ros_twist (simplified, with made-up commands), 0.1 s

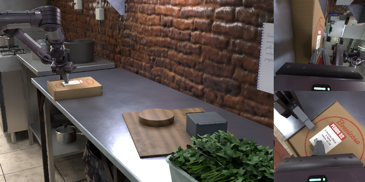R 495 78 67, 27 38 -88, 82 -58 0, 0. L 512 145 72, 4 -98 -20, 0 -20 98, 15. Base. Camera 121 -1757 519, 39 88 -27, 92 -40 -1

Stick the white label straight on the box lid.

right_twist: {linear: {x: 0.052, y: -0.003, z: 0.002}, angular: {x: 0.00, y: 0.00, z: 0.00}}
right_gripper: {position: 0.000}
left_twist: {linear: {x: 0.000, y: 0.000, z: 0.000}, angular: {x: 0.00, y: 0.00, z: 0.00}}
left_gripper: {position: 0.016}
cmd_vel: {linear: {x: 0.000, y: 0.000}, angular: {z: 0.00}}
